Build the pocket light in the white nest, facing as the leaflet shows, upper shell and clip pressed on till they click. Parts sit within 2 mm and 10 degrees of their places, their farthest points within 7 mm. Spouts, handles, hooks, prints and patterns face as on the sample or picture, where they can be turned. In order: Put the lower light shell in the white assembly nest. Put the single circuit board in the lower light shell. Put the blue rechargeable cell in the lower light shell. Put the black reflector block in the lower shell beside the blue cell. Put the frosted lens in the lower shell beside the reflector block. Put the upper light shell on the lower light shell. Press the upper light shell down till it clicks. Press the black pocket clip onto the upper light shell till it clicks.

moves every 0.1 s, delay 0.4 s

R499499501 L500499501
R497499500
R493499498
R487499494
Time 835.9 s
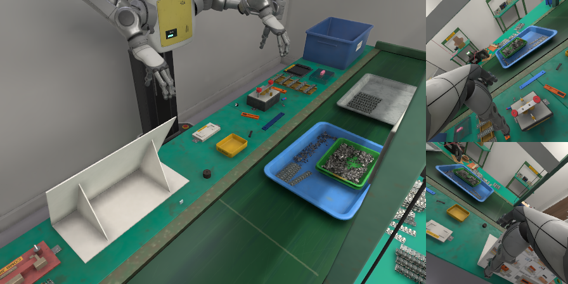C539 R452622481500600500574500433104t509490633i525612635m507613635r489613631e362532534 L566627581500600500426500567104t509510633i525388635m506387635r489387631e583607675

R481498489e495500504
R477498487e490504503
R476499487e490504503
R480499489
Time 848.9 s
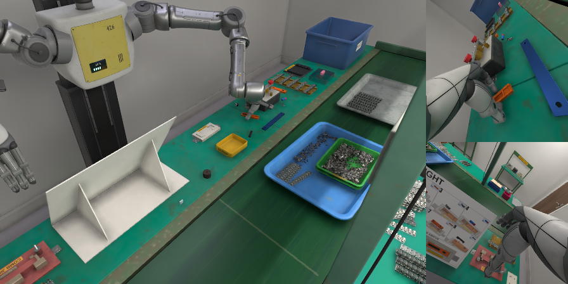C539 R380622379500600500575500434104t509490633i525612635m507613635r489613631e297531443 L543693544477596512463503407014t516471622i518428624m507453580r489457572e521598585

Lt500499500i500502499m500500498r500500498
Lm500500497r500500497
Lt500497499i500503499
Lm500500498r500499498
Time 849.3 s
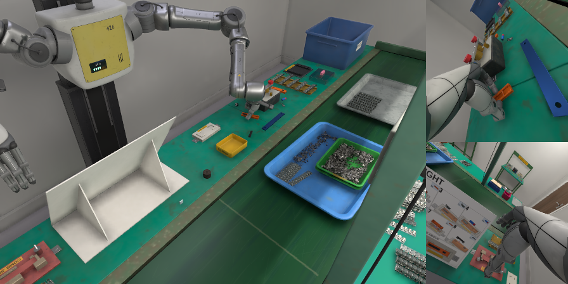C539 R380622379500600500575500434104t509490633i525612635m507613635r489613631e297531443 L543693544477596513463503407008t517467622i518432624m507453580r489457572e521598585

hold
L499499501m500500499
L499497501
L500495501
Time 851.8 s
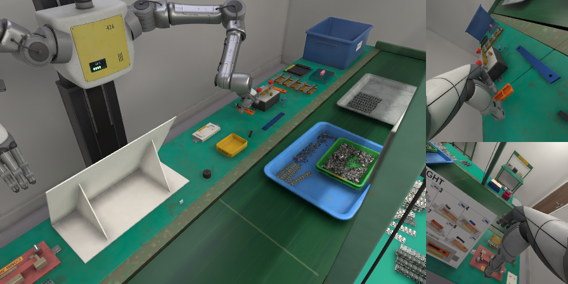C539 R380622379500600500575500434104t509490633i525612635m507613635r489613631e297530442 L536682539481597518441503419008t517467622i518433624m507453576r489456568e521590586

L482498489500519501500e500497493
L482498489500518501500e500499493
L481499490500518500500e500501493
L481500490500519500500e500502493
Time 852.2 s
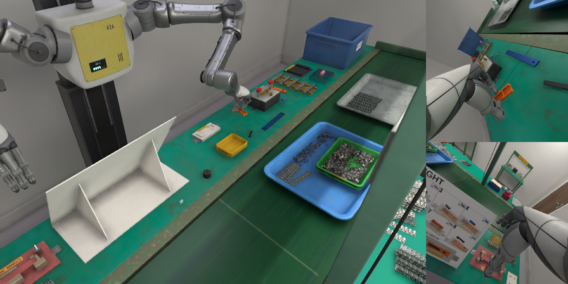C539 R380622379500600500575500434104t509490633i525612635m507613635r489613631e297530442 L528679534488597523420504441008t517467622i518433624m507453576r489456568e521588585

L481500490500519500500e500502493
L482499489499518501500
L482500490499518501500
L482500490500519500500
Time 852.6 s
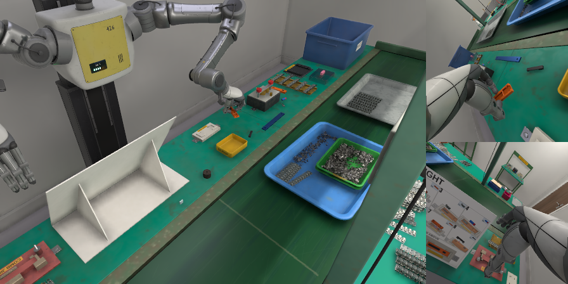C539 R380622379500600500575500434104t509490633i525612635m507613635r489613631e297531443 L520678529494596526406504465008t517467622i518433624m507453576r489456568e521588582

L482500490500519500500
L482500490500518500500
L481499490499518500500e500499493
L481500490499519501500
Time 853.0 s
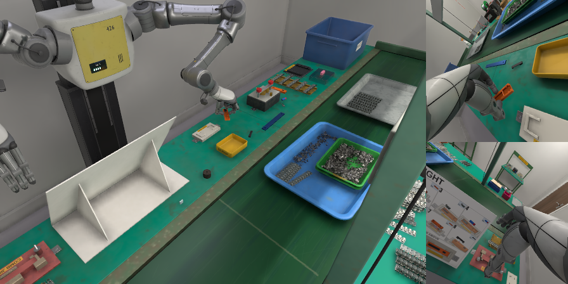C539 R380622379500600500575500434104t509490633i525612635m507613635r489613631e297531443 L514678525500596526401503488008t517467622i518433624m507453576r489456568e521588580

L482500490500519501500
L482501490500518500500
L482502490500518500500
L483503491500517500500
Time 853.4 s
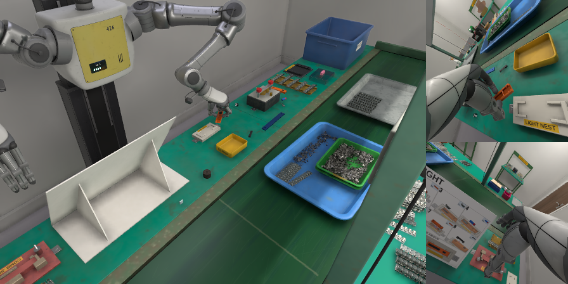C539 R380622379500600500575500434104t509490633i525612635m507613635r489613631e297531443 L505678520509596525402504519008t517467622i518433624m507453576r489456568e521589577

L485505492499516501500e500502496
L489509494499513501500
L492511496500509500500
L495512499500504500500
